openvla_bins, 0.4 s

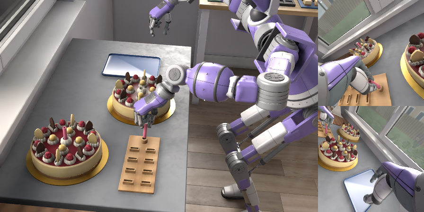R 1 -313 1753, -4 80 59, -90 23 -37, 25, tips 15 19 125, 15 75 126, 6 43 74, -10 40 66. L -48 65 1389, -3 81 59, 96 -14 25, 2, tips 15 -32 124, 16 -55 125, 6 -44 70, -10 -40 62. Base. Camera 1756, 4 -81 -59

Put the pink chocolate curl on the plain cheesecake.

128 128 128 128 128 128 65 128 128 128 128 128 128 128 128 128 128 128 128 127 65 132 128 128 128 0 128 128 128 128 128 128 128 128 127 128 127 127 128 128 128
